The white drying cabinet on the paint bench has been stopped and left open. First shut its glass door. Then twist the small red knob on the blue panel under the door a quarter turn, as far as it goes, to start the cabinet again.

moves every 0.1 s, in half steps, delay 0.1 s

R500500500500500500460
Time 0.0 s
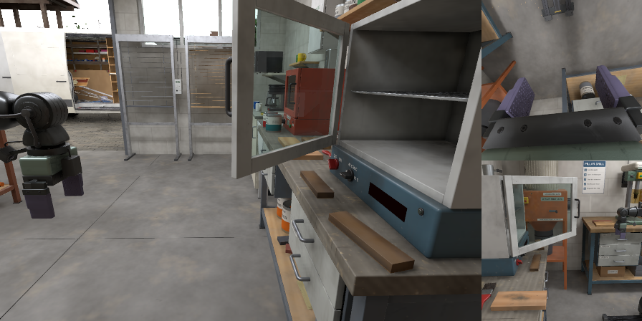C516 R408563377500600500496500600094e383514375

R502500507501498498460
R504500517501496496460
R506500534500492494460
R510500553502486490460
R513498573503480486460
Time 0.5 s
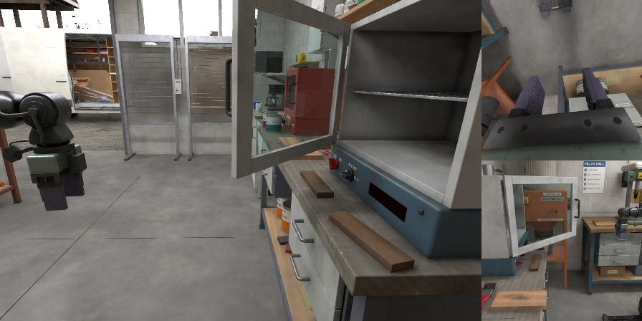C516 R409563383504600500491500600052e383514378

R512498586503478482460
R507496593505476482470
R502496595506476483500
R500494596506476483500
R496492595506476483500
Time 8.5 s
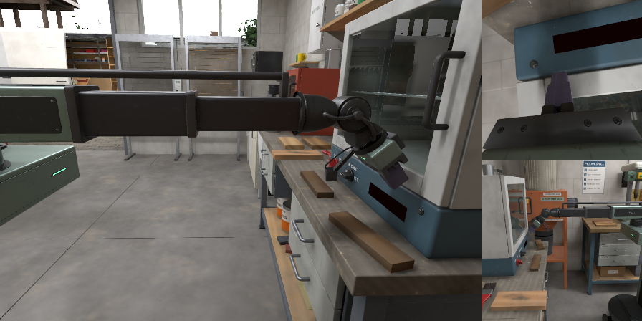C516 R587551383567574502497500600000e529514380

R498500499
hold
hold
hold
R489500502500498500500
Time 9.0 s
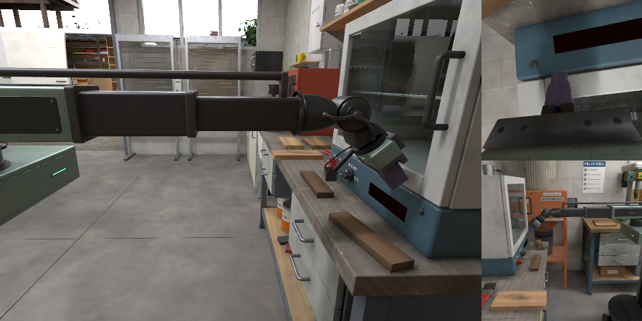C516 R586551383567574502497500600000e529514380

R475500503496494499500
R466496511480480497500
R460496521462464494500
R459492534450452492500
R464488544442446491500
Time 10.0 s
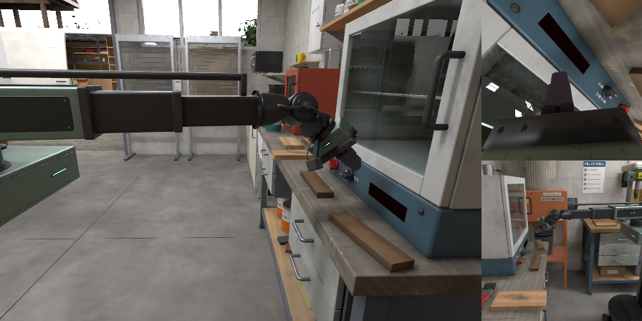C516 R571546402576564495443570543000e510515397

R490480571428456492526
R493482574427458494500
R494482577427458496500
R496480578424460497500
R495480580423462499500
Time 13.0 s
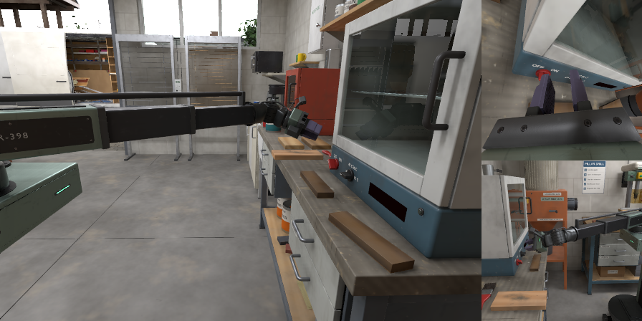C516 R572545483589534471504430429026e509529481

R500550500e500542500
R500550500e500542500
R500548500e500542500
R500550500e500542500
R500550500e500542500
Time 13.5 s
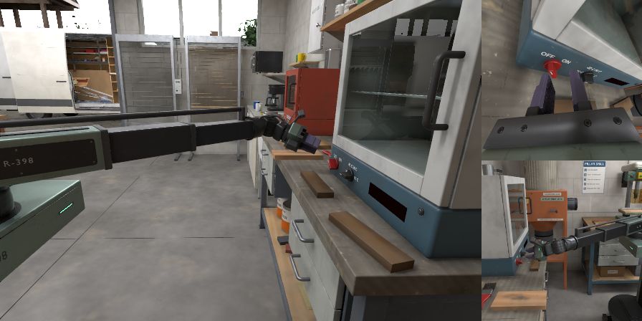C516 R572558483589534471504430429026e509541481

R500544500e500542500
R500532500e497538501
R500516500e498520499
hold
hold
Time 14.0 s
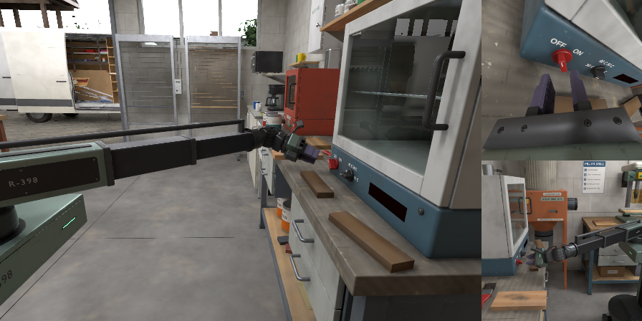C516 R572565483590532471502429429026e508549481

hold
hold
R508504497499502502500
R518510492500506506500
R533516487500510511500
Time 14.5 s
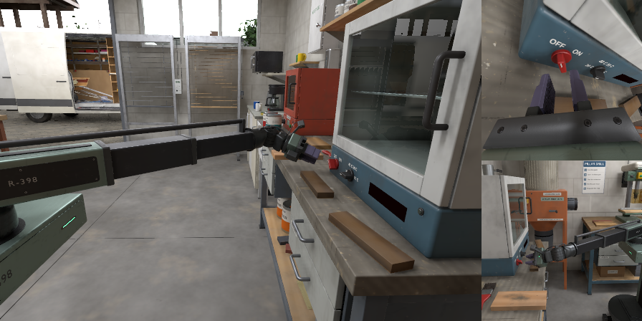C516 R573565482589534470503429429026e509549481

R542518484499512513500
R540516485500512511500
R530512488499510508500
R520508493500506506500
R512506496500502504500
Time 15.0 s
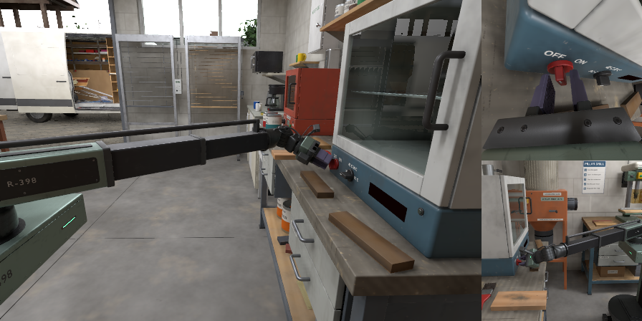C516 R582569478582542461502429429026e521549482

R505502498
hold
R500500500500502500480
hold
R500500500500500500500
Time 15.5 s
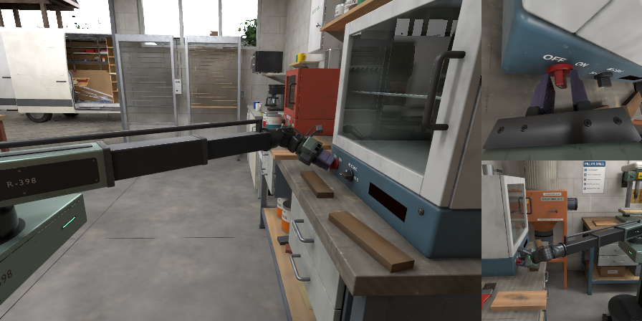C516 R583570478581543460502429429025e524549482

R500500500
hold
hold
hold
R500500500505496498500
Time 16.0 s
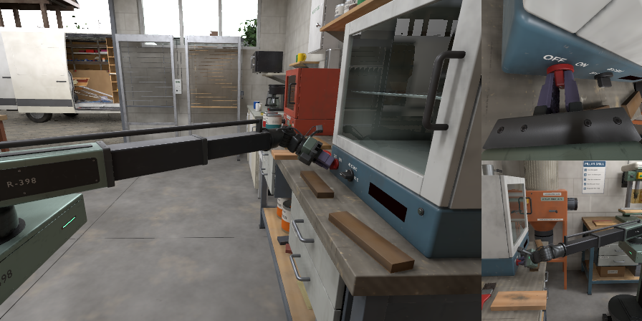C516 R583570478581543460502429429012e524549483

R500500500513494494500
R502500501523490491500
R502500501530490488500
R502500501534490489500
R502500501534492489500
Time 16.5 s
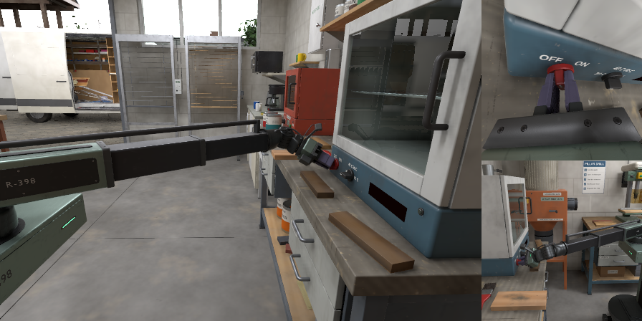C516 R584570478586543473503443418012e522549478

R502500501535494492500
R502500501535496492500
R502500501537496493500
R502500501536498495500
R502500501536498496500
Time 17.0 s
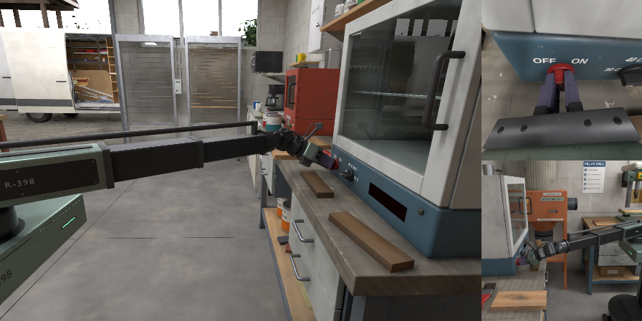C516 R584570478590543491503473404012e519549469

R502500501537500497500
R503500499537500499500
R503500499537500499500
R502500501536500501500
R502500501535500503500
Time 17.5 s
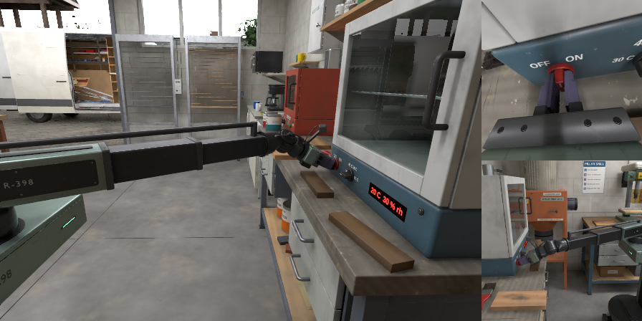C516 R584570478590543506504507400012e519549462

R503500499535500503500
R503500499535498505500
R502500501536498507500
R500500500535498509500
R500500500534496511500
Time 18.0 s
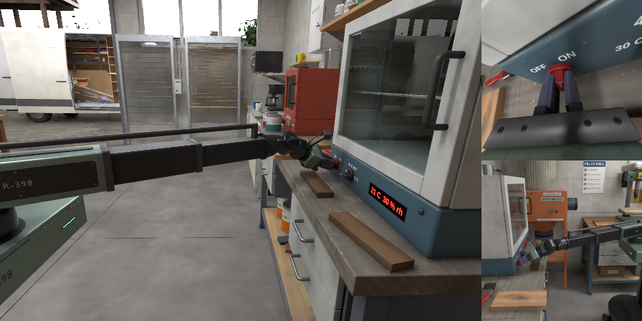C516 R584570478588542521503539408012e519549456

R500500500534494513500
R500500500534492513500
R500502500531490514500
R500502500525490514500
R502500501522490510500
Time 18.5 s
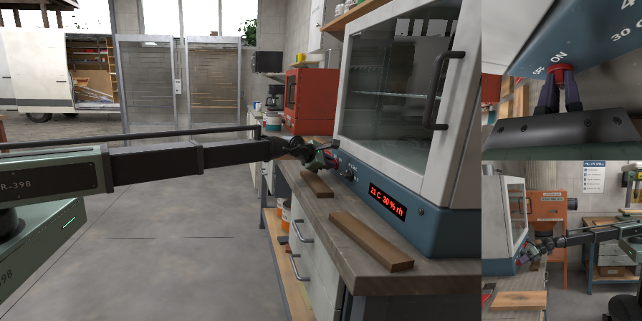C516 R583569478582543539503565424012e521549448

R502500501516492508500
R502502501507496505500
hold
hold
R502502501504498501514
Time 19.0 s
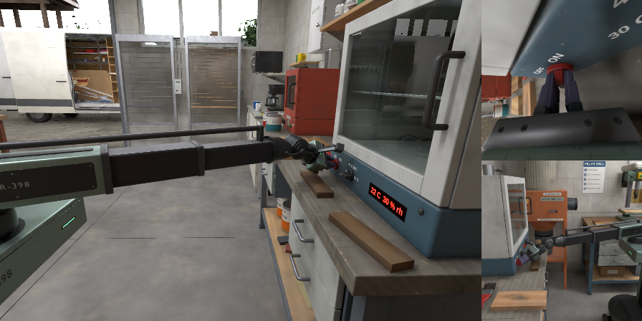C516 R583569478578543546503571429012e523549444

hold
hold
hold
hold
R500500500502500501500
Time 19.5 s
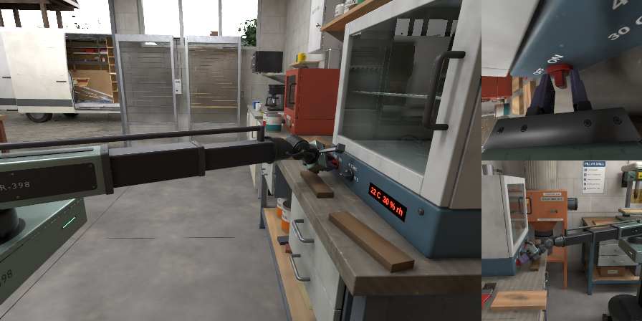C516 R583570478577543547503572430026e523549444

hold
R494498498
R485494494501500496500
R468486488505500493500
R454480480508500490500
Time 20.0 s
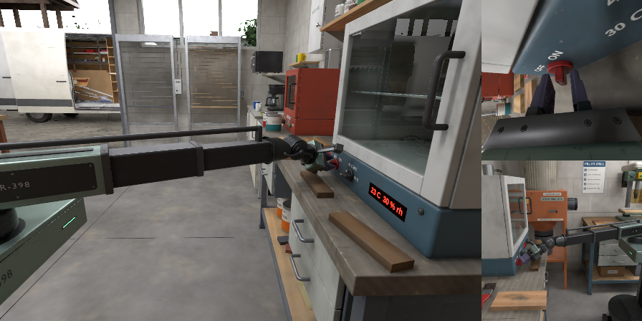C516 R581569477578541547504573431026e522549443

R443476476508500486500
R436474476508500486500
R434474477509500486500
R436476476507500488540
R443480480506500490540
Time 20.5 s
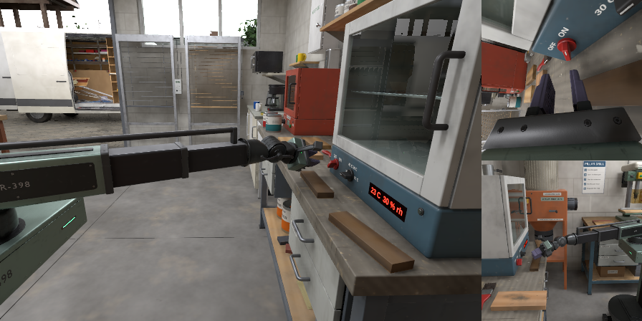C516 R564562471582527550513577437026e504549436

R453484484505500491540
R466488489505500493540
R479492494501500496540
R490496498501500498532
hold
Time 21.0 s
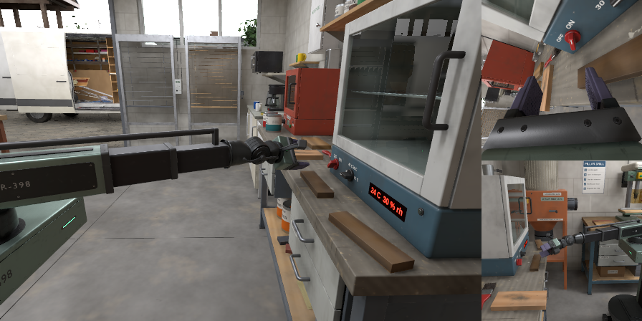C516 R554559467584520551518578440074e491549431

hold
hold
hold
hold
hold
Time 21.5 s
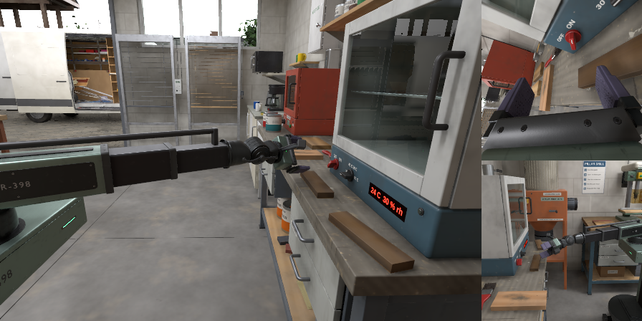C516 R554558467584520551518578440094e491549431

hold
hold
hold
hold
hold
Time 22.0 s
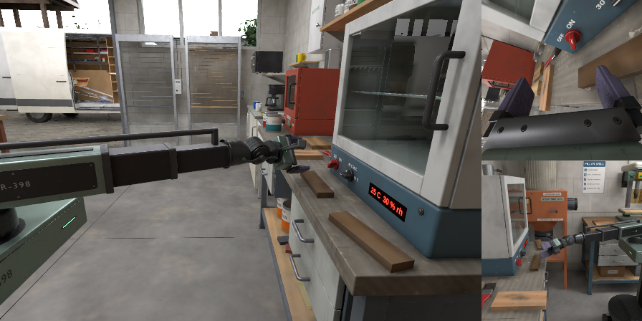C516 R554558467584520551518578440094e491549431

hold
hold
hold
hold
hold
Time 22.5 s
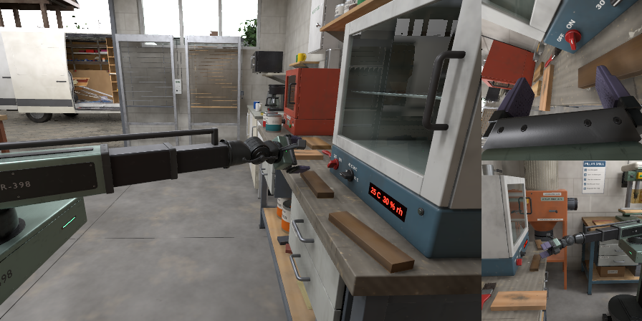C516 R554558467584520551518578440094e491549431

hold
hold
hold
hold
hold
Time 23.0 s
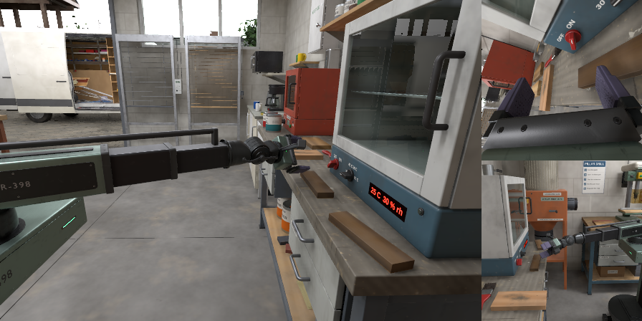C516 R554558467584520551518578440094e491549431

hold
hold
hold
hold
hold
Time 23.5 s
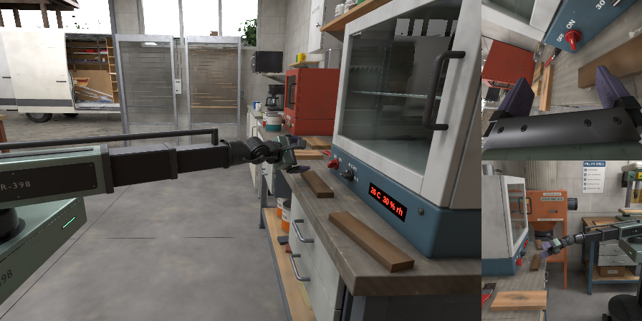C516 R554558467584520551518578440094e491549431

hold
hold
hold
hold
hold
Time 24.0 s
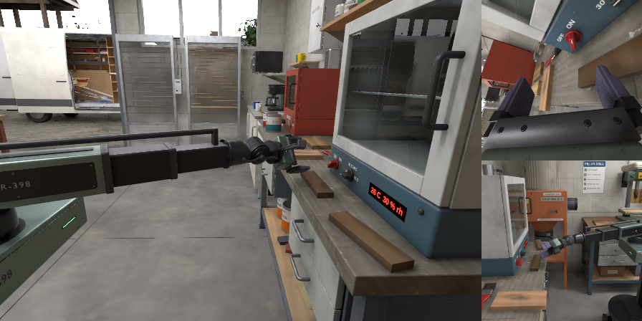C516 R554558467584520551518578440094e491549431

hold
hold
hold
hold
hold
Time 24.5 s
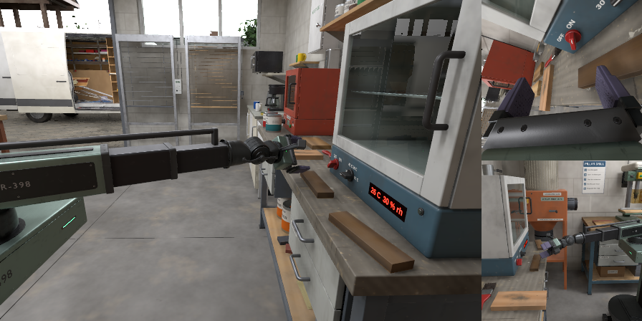C516 R554558467584520551518578440094e491549431

hold
hold
hold
hold
hold
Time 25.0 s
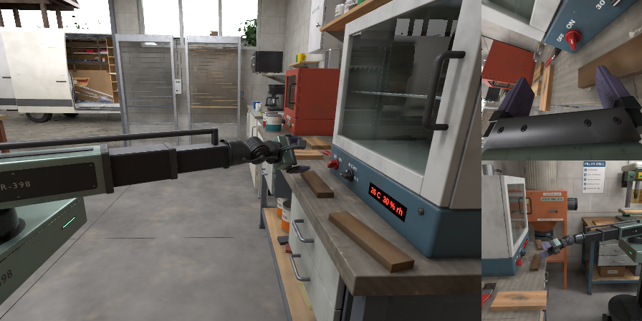C516 R554558467584520551518578440094e491549431

done
